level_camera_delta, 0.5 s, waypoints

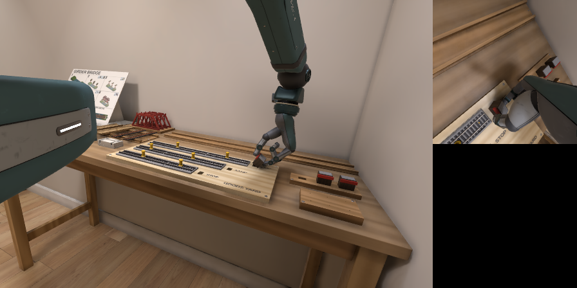R 149 184 539, -65 76 8, 73 64 -24, 13, tips 16 27 124, 15 65 126, 6 44 63. Base. Camera 226, 2 27 96, 100 -8 0

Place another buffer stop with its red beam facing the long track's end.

R500500500500500500505t500497500i500506500m500499506 B500500500
